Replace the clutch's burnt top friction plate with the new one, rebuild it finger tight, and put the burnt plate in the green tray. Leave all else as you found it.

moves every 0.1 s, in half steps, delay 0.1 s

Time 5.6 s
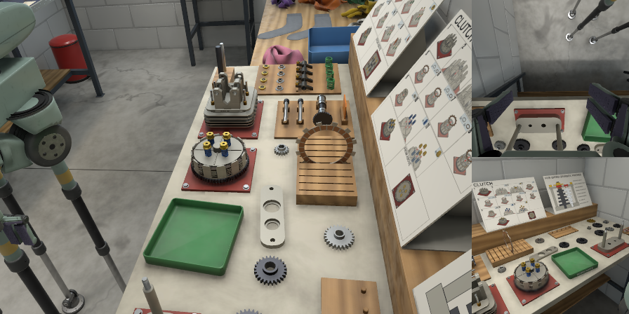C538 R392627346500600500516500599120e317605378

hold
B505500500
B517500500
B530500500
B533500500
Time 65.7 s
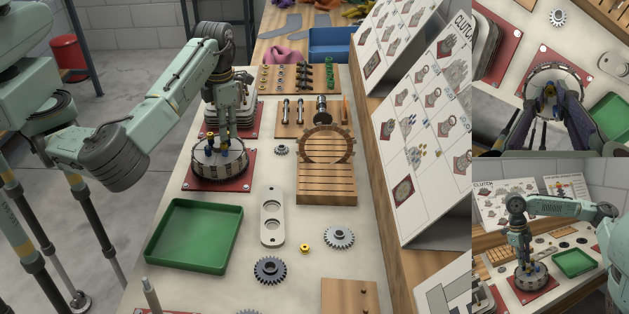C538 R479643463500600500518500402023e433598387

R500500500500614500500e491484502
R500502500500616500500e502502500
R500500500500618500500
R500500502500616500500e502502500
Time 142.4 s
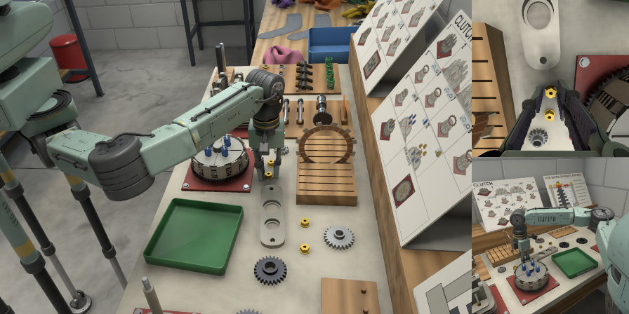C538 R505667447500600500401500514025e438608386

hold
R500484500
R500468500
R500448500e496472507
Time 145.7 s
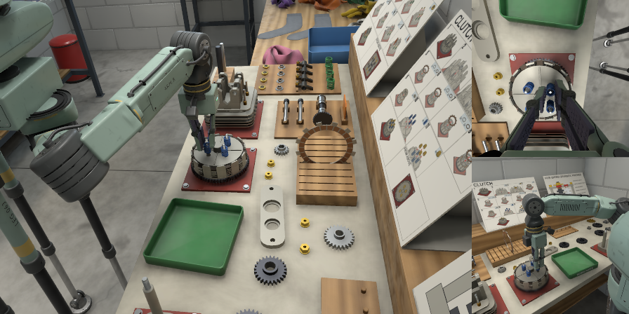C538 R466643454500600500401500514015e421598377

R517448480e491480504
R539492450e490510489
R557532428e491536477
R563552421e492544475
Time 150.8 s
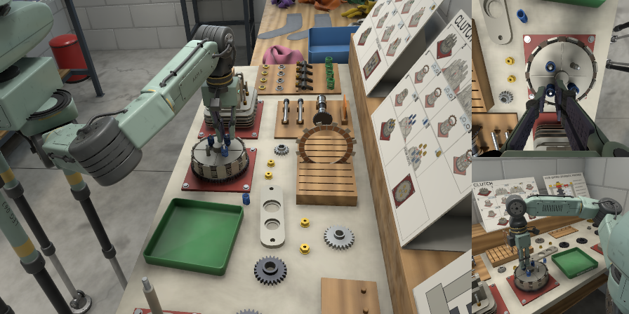C538 R479643463500600500401500514016e433597387

R500434492500506500500e488468507
R499454461500526500500e468478486
R500488424500546500500e447490464
R502514402500560500500e434500451
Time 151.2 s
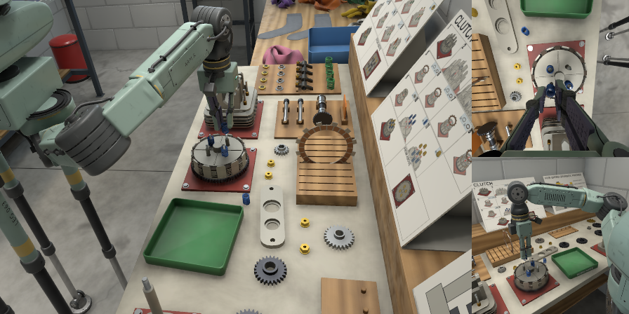C538 R479634458500600500404500527016e430592386

R501528395500564500500e430504452
R499536395500566500500e431506456
R500540401498562501500e437510462
R499556428498546500500e458516471
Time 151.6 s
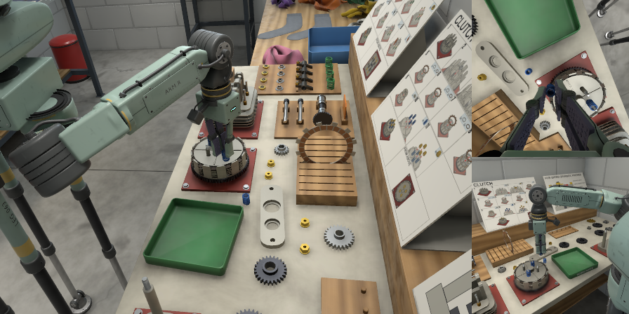C538 R479640435500600501427500568016e415593376

R500574457500526500500e477526478
R500580482500512500500e492530484
R499578496e503532488
R500562500e504526491
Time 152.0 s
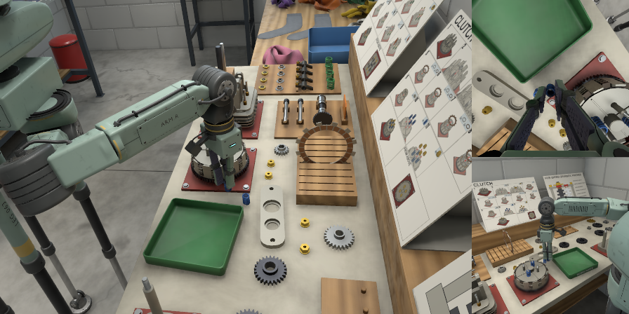C538 R479656427500600500440500580016e409599371

R500540502
R500520500
R500506500500500500510
R500500500500500500509
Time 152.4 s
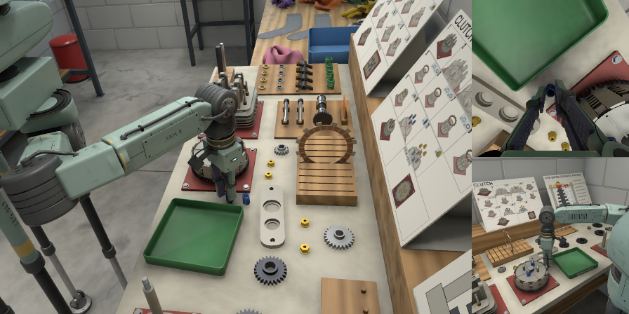C538 R479663427500600500440500580016e409603369

hold
hold
hold
hold
R500482500
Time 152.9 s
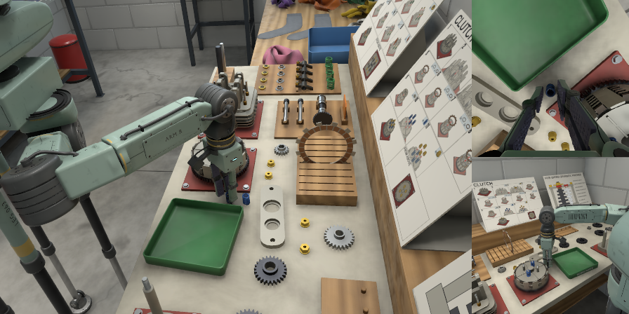C538 R479663427500600500440500580025e409603369

R500462500
R500440502500502500500e497470512
R500426510500508500500e501466515
R498426541500536500500e522476520
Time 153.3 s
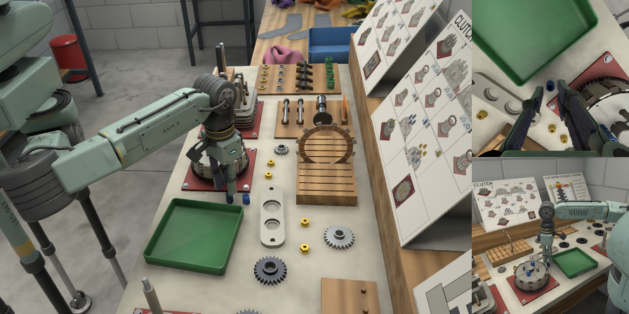C538 R479656427500600500441500581025e409600370

R496436573500566500500e544482530
R495446596500582500500e561490536
R493454601500588500500e561482544
R493490577500570502500e550494533
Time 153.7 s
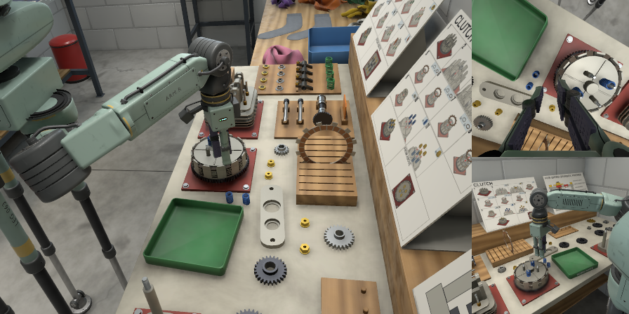C538 R478641441501600500478500597025e417595376

R497526547502544500500e536520513
R499544520502522500500e523530499
R501538504
R500522500
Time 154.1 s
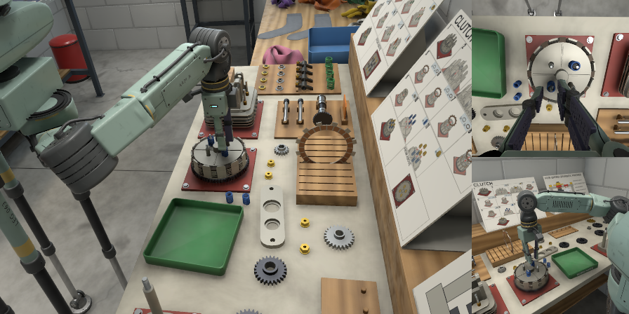C538 R477644452500600500514500599025e425597380

hold
hold
hold
R500500500500500500475
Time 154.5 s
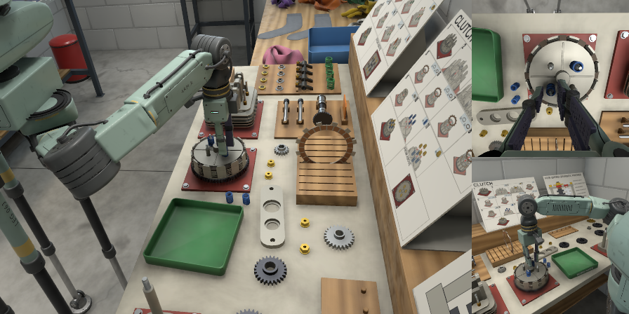C538 R477647452500600500514500599025e425598380

hold
hold
hold
hold
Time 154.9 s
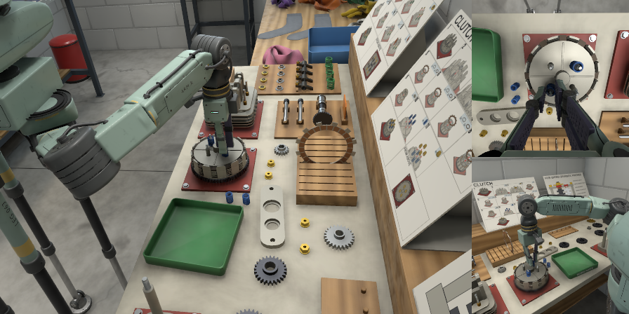C538 R477647452500600500514500599016e425598380

hold
hold
hold
R500496500
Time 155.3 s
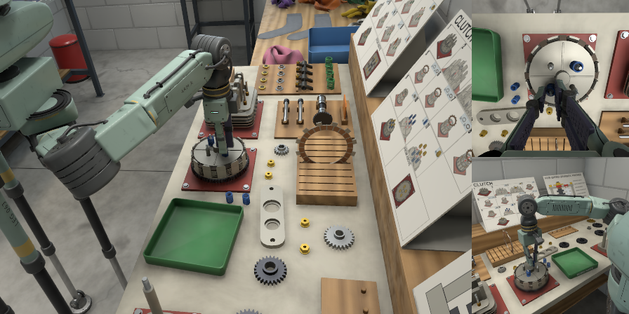C538 R477647452500600500514500599016e425598380

R500484500
R500468500
R500446500500498500500
R497436495500490500500
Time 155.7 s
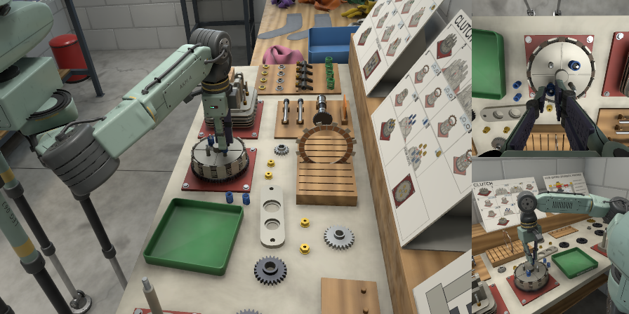C538 R477642452500600500514500599015e425597380

R490456475500458500500e488504489
R482488450500422500500e481538468
R477516436500400500500e463540458
R475530434500394502500e447526458
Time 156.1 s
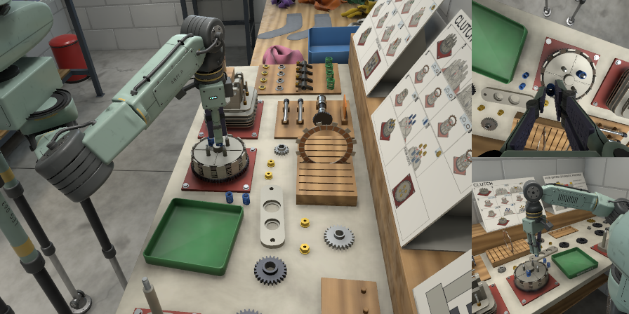C538 R475635445501600501474499597015e422599378

R475534436498394501500e437510464
R476538438498398500500e437518464
R481554452500422500500e447516472
R489574470500450500500e466524479
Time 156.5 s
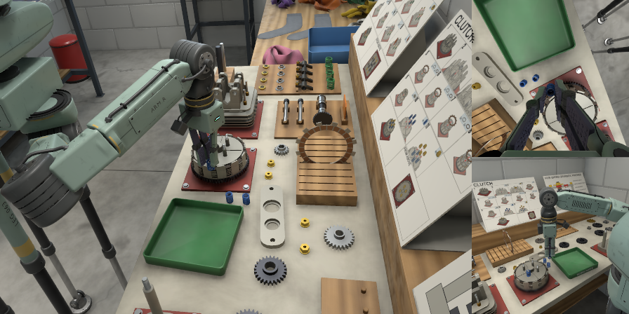C538 R469643432500600500415500553015e410603369

R495582488500476500500e487532486
R499576498e497534489
R500560498
R500540500
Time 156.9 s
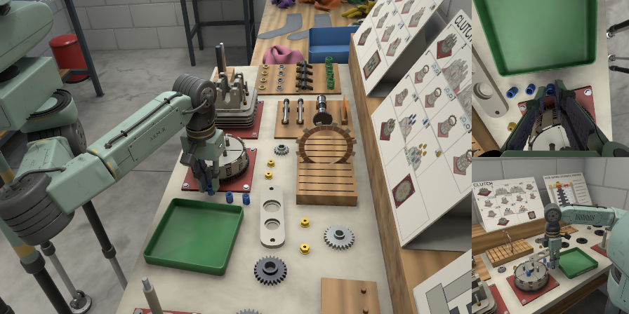C538 R468660429500600500408500539015e405610365

R500520500
R500506500500500500510
R500500500500500500509
hold
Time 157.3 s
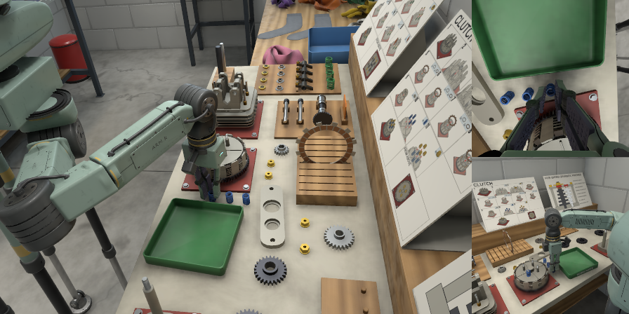C538 R468663429500600500408500539018e406613365

hold
hold
hold
R500482500
R500462500
